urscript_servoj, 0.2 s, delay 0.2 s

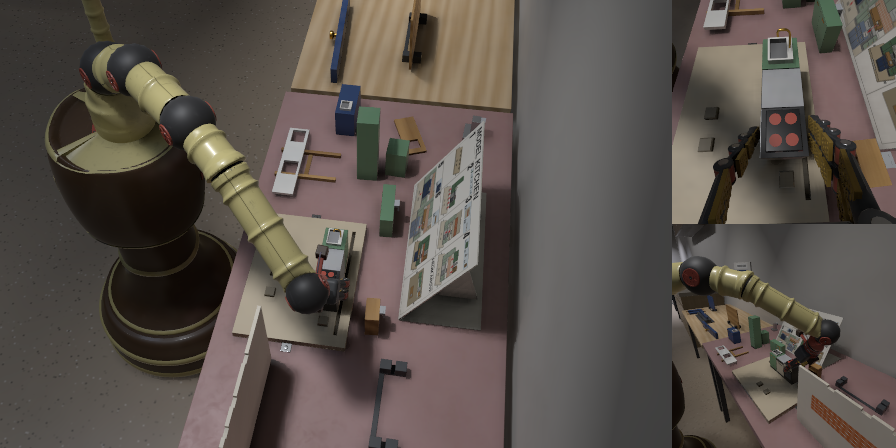R joints 52 58 18 43 26 87 41, 553 -477 89, 11 57 -81, 98 -18 0, 68. Torso joints 219. Base. Camera 596 -1389 1511, -1 61 -79, 100 -1 -2
servoj([0.9131, 1.0134, 0.3093, 0.7541, 0.4536, 1.5130, 0.7095])
rq_move(124)
set_torso([0.219])
set_base([0.000, 0.000, 0.0000])

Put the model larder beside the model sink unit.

servoj([0.9223, 1.0236, 0.2873, 0.7343, 0.4491, 1.5448, 0.7159])
